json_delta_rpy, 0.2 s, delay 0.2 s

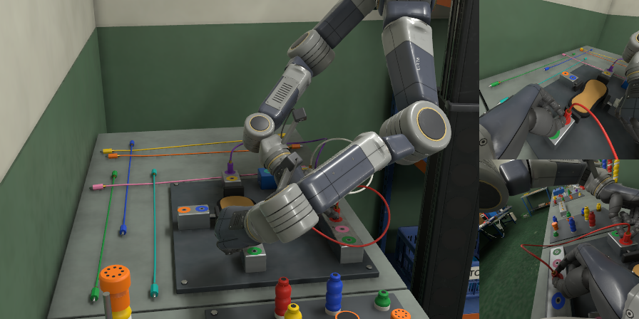R 203 343 67, -80 6 -60, 10 99 -3, 0, tips 14 38 123, 16 59 126, 7 45 63, -10 43 56, -22 42 51. L 361 462 67, -15 -64 -75, -97 26 -3, 0, tips 15 -40 123, 16 -56 124, 6 -44 72, -10 -41 64, -21 -39 58. Base. Camera 273 1371 593, 11 -92 -38, -99 -11 0

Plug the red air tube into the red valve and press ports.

{"right": {"middle": {"middle_x": 0.0, "middle_y": 0.0, "middle_z": -1.1}, "little": {"little_x": -0.4, "little_y": 0.0, "little_z": -1.1}}, "left": {"position": {"x": -0.2, "y": 0.4, "z": 0.7}, "grip": 0.13, "ring": {"ring_x": 0.0, "ring_y": 0.1, "ring_z": 1.4}}}
